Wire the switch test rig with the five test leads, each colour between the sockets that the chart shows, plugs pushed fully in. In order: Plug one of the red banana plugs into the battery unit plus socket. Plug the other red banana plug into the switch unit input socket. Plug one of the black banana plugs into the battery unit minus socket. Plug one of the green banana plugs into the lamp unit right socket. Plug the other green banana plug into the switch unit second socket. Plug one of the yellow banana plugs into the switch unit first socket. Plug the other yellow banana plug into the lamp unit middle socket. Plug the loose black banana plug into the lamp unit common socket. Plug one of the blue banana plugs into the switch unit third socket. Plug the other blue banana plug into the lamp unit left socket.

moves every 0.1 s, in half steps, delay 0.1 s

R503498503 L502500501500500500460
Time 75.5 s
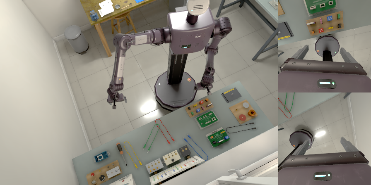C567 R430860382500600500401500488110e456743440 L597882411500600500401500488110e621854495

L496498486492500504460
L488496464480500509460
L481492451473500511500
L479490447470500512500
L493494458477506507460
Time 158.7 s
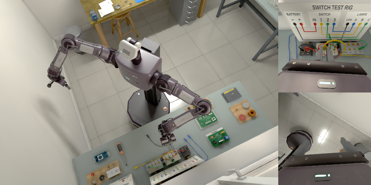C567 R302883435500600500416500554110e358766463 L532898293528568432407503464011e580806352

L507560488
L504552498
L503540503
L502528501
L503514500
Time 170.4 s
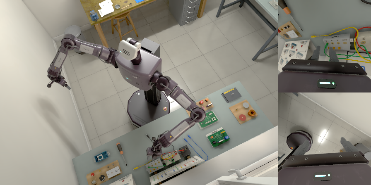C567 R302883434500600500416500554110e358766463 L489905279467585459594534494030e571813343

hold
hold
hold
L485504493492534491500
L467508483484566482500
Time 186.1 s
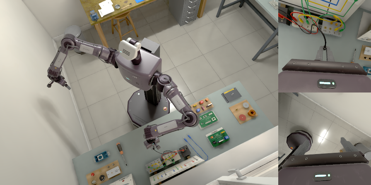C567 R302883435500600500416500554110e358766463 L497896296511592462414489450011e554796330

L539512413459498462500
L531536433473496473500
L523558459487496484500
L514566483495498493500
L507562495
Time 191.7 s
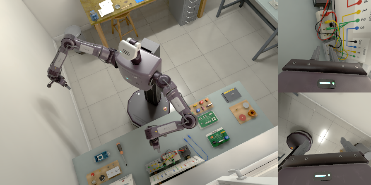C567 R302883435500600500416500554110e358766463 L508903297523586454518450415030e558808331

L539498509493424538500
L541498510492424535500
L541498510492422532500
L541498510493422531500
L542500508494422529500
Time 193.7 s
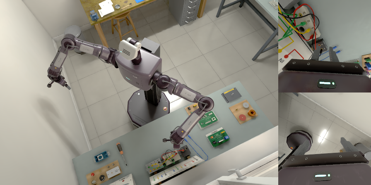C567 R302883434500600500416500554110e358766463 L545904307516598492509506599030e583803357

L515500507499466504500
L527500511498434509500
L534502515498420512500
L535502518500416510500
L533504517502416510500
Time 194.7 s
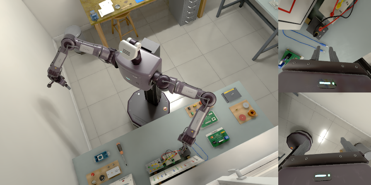C567 R302883434500600500416500554110e358766463 L559906313504600507409501542030e587801365

L536508516509418505500
L539510516510418503500
L543514517509420502500
L546520519509426502500
L545528521510440500500e502508504
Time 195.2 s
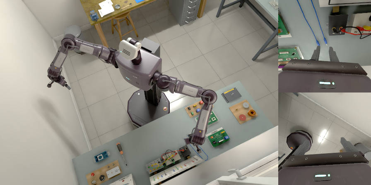C567 R302883434500600500416500554110e358766463 L569908317492599514406497465030e589801369

L541536523508456499500
L526538519504476498500
L511534512
L502520507
L500506503500500500500
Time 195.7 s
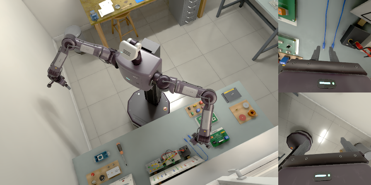C567 R302883434500600500416500553110e359767463 L577918321487598516424500435030e589802368

hold
L500498503
L499500504502500501496
L494508511506502508500
L486518520516502515500
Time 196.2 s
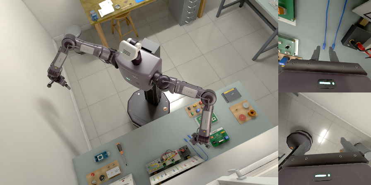C567 R302883435500600500416500554110e359767463 L577919322486597517424500435030e588803368

L483528525529502524500
L484534523536504529500
L487536516527504524500
L490536512514500514500
L496530512
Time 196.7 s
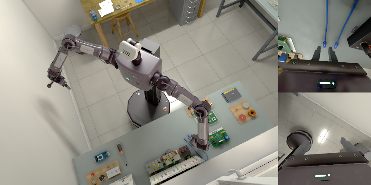C567 R302883434500600500416500554110e359767463 L573928327467585540422500437026e578809350

L499522507500500500474
L499512504
hold
hold
hold
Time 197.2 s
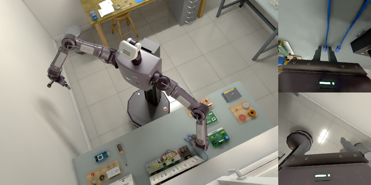C567 R302883435500600500416500554110e359767463 L573932328467585541423500437013e575812346

hold
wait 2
L500484503499500502500
L500462503497500503500
L502442504496498505500
L499428504494498508500
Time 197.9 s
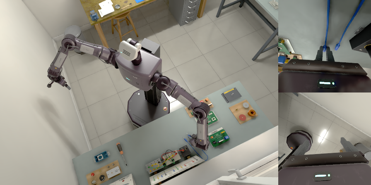C567 R302883434500600500416500554110e359767463 L573928328466585540423499437011e577810349

L499414504486502514500
L498404506477510522500
L499402507469518529500e538460583
L498404509463524529500e525452577
L498408509459530526500e519450578
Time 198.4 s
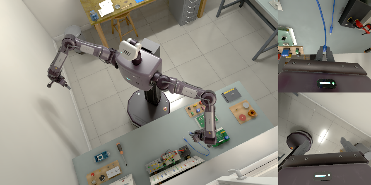C567 R302883434500600500416500554110e359767463 L572905329454584528421475444011e589801369

L498412506455536523500
L498414506452538521500
L499418507452540518500
L499420507451542516500
L499418504450540514500
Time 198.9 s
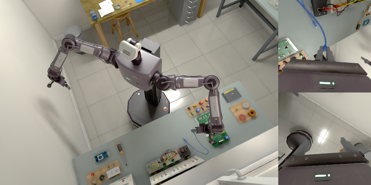C567 R302883434500600500416500554110e358767463 L572881330443582509418444490011e592789389

L500418503450540511500
L499418504450538511500
L499414504450536511500
L500410503451534509500e487478544
L500408503451530509500e486482543
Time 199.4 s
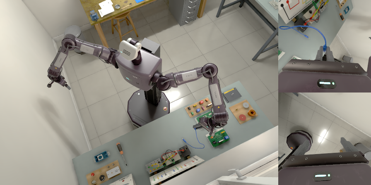C567 R302883434500600500416500554110e358767463 L572858331435576494431444546011e589779404

L499406502451526509500e484482541
L500406500455520507500
L500410500460516508500e489498535
L500422503467512506500e498516524
L502436501475510505500e504518511
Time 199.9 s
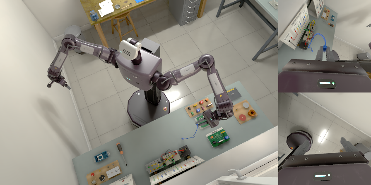C567 R302883435500600500416500554110e358767463 L571833331427565479449468580011e585775415

L502454501483508505500e501502498
L498470499491508505500e499490492
L500484500
hold
hold
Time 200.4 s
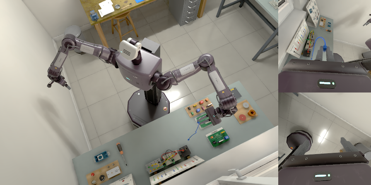C567 R302883434500600500416500554110e358767463 L571822331423559475456479587011e585775416

hold
hold
hold
hold
L502500504
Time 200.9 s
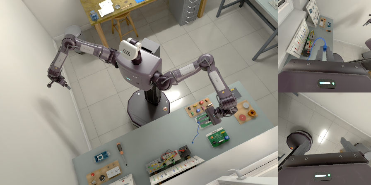C567 R302883435500600500416500554110e358767463 L571822331423559475456478587011e585775416

hold
hold
hold
hold
L487498497497504500500
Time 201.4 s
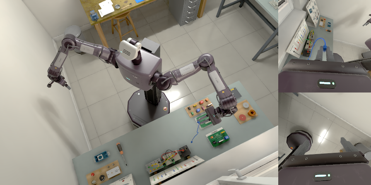C567 R302883435500600500416500554110e358767463 L571822331423559475456478587011e585775416

L469498493493510502500
L452500492492516504500e506514499
L439500489492522504500e508512491
L423498487492526504500
L409498482490530502500
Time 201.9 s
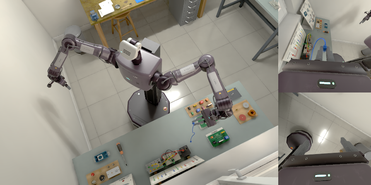C567 R302883435500600500416500554110e358767463 L561822329419556482467482593011e587778415

L396500479490532500500
L387500478490530497500
L380498477489524491500
L380498477489516488500
L380498477489506486500
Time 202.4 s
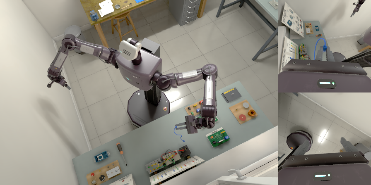C567 R302883434500600500416500554110e358767463 L532822323418558499493491599011e592789403

L380498477490498487500
L380498477489490491500
L385498476489482494500
L401502479494476495500
L420512481500472497500
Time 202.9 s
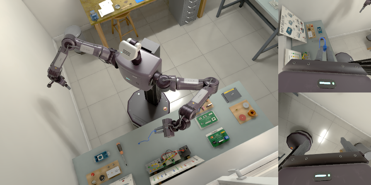C567 R302883434500600500416500554110e359767463 L498822316426566491490501599011e593798384

L447532480504470498500
L475552480508466496500
L502568481511456493500
L521576481513448490500
L530582478510442490500
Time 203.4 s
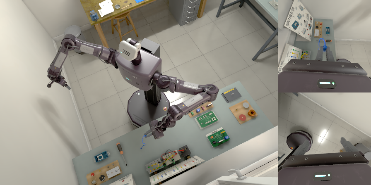C567 R302883434500600500416500554110e359767463 L485833311435571473460498592011e590798374

L535586477506438492500
L537586473504436495500
L541586472500434497500
L542586470496434499500
L542584470492436501500
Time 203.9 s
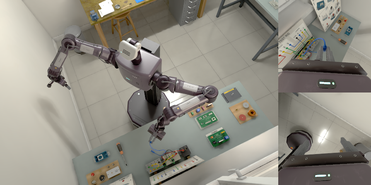C567 R302883435500600500416500554110e359767463 L494856304462576447416496554011e589797369

L544586468487438503500
L547588471483440505500
L550590474480442502500
L553588473477444500500
L555578465474448497500
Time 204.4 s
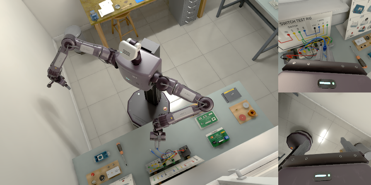C567 R302883434500600500416500554110e359767463 L505879295498567426400497500011e581804354

L555568457474454494500
L546568463481462492500
L534574474489472491500
L523574485496482492500
L513566493499490494500
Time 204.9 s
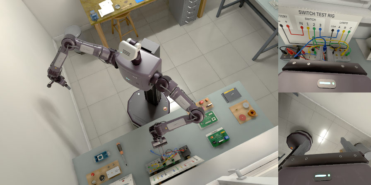C567 R302883434500600500416500554110e359767463 L516899285532551420408498462011e570819343

L511552496
L512538494e484500485
L515526491e494496492
L516520493
L511510496
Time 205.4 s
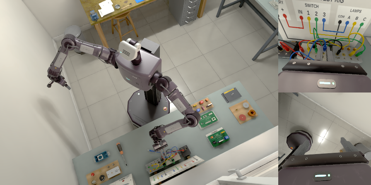C567 R302883435500600500416500554110e359767464 L520912283537550421409500458011e564823338

hold
hold
hold
hold
L503506497502502501500
L503512493503502503500
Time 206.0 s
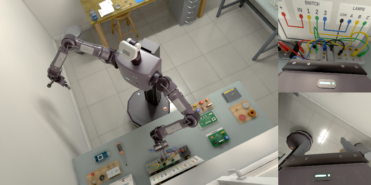C567 R302883435500600500416500554110e359767464 L521914282537550421409500458011e563823338

L504512495503500503500
L503510500
L502510501
L502510501
L502510501
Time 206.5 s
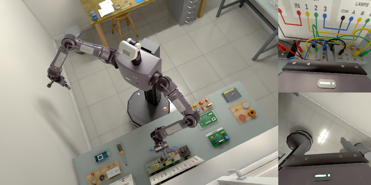C567 R302883435500600500416500554110e359767464 L521917281536552422409500458011e562823337

L503512500
hold
hold
hold
L502512501500500500500
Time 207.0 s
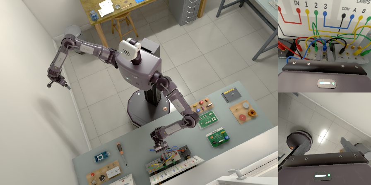C567 R302883435500600500416500554110e359767463 L521918282536551422409500458011e561824337

L502518501496500499500
L502520501
L502526501
L503528500
L503528500
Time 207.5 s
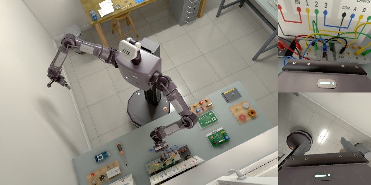C567 R302883435500600500416500553110e359767463 L521920282537548420410499457011e558825335

L503520500
hold
L503512500
L503506500
L502500501
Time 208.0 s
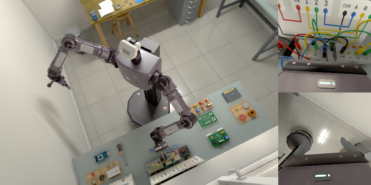C567 R302884435500600500416500554110e359767463 L521921281537548420409500458011e558826335

L502498501
hold
hold
L502498501500500500510
L502498501500500500508
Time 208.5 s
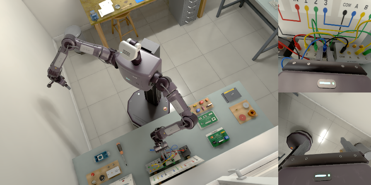C567 R302883434500600500416500554110e359767464 L521921281536550421409500458011e559825336

hold
hold
hold
hold
L498494509
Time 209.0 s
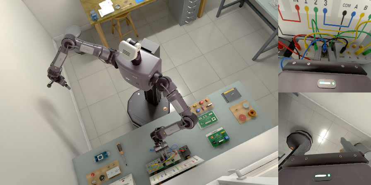C567 R302883435500600500416500554110e359767464 L521921281536550421409500458019e559825336

L491482524
L484472541501502498511
L479462555503504497500
L481462552514516486500
L488472537529538467500
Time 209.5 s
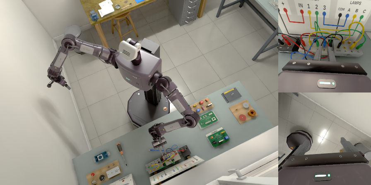C567 R302883435500600500416500554110e359767464 L516914291535551422408503461022e562824338

L495482522538554456500
L499486514539560452500
L501488514539562452500
L503490513538564451500
L504490511535566451500
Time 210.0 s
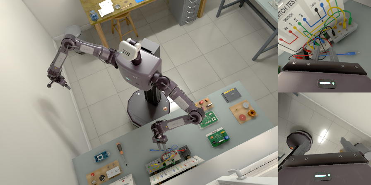C567 R302883434500600500416500554110e359767463 L515909296520566428414547520030e569814341

L502488510532570454500
L501488508530572457500
L499488507527574457500
L498488506523576459500
L498488506519580464500
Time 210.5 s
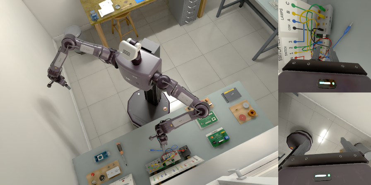C567 R302883435500600500416500554110e359767463 L514906299506580440473559576030e577808349

L496488505517582467500
L495486503513584472500
L493492499509584474500
L491498495505586475500
L489504491502588478500
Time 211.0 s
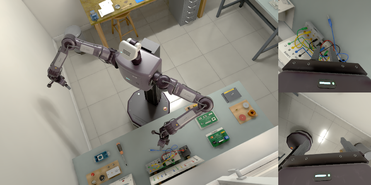C567 R302883435500600500416500554110e359767463 L512904299487587453552546572030e583805357

L489508491498588480500e501504506
L492512494494588485500
L494510495492588488500
L496508499492568491500
L497502500495532496500
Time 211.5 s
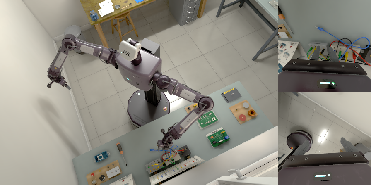C567 R302883434500600500416500554110e359767463 L510906297468589468593535507030e584805358

L502500501498508499500
hold
hold
L496504502494536498500
L490510502487572494500
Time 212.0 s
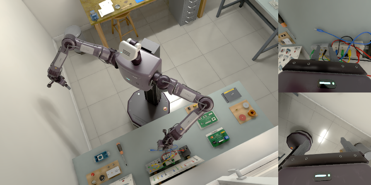C567 R302883435500600500416500554110e359767463 L509907297466589470594534496030e584805358

L489512501480584496500
L490512502477586500500
L493512505476586501500
L493512505473586504500
L493512505469584506500
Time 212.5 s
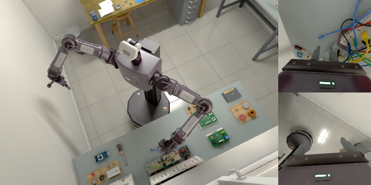C567 R302883434500600500416500554110e359767463 L507910298450586487560524424030e582806354

L495514506468580508500
L495516506471572510500
L493518505477560509500e478506470
L495522503484538507500e477506468
L494522501491520505500
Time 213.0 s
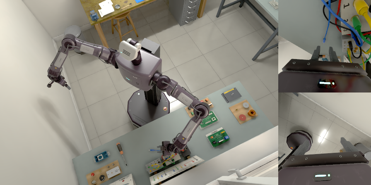C567 R302883434500600500416500554110e359767463 L504915299439579503498502400030e577808348

L498516506
L500504503
hold
hold
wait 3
L500498500
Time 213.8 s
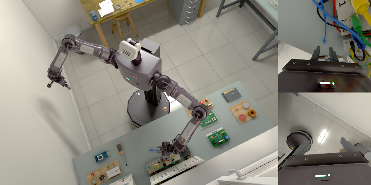C567 R302883434500600500416500554110e359767464 L504918299438579504493500400030e575809345

hold
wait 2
L483508505500500500496
L467520506500498500500
L454534506500496500500
L454544506500494500500
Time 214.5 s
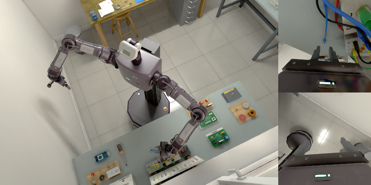C567 R302883435500600500416500554110e359767464 L499921299438579504494500400030e573810343

L468544505
L485536503
L495526503
L500520503
hold
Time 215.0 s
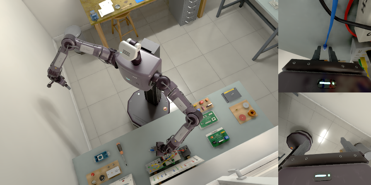C567 R302883434500600500416500553110e359767464 L492931300438579503496501400026e565816338

L500502500
L500502500500500500474
hold
hold
hold
hold
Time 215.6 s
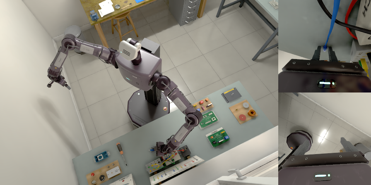C567 R302883435500600500416500554110e359767463 L492932300438579502496500400025e565816338

hold
L500502503
hold
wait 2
L500482503
L499462502501498498500
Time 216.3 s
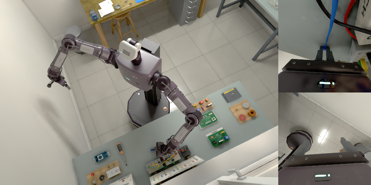C567 R302883435500600500416500554110e359767463 L492931300438579503496500400011e565816337

L500448497505484497500
L501444498514468496500
L503448500523448493500
L501454498530432491500
L500460497533424491500
